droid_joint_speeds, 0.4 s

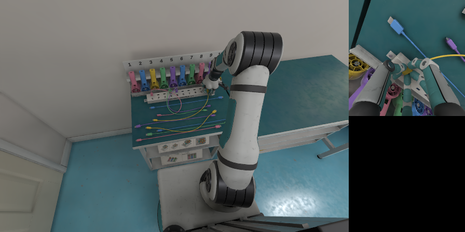R joints 16 37 98 3 32 -100, 655 -167 46, 24 -4 -97, 16 99 0, 15, tips 0 -14 145, 18 -8 145, 8 14 145, -9 14 145, -16 -10 144. Torso joints 622. Base. Head -10 56. Camera 13 174 756, 55 -10 -83, -17 -99 0

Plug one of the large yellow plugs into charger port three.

[0.00, 0.00, 0.00, 0.00, 0.00, 0.00, 0.70, 0.000, -0.027, 0.003, 0.026, -0.008, 0.006, 0.019, 0.025, 0.006, -0.019, 0.025, 0.006, -0.025, -0.006, 0.006, 0.000, 0.000, 0.000, 0.000, 0.00, 0.00]
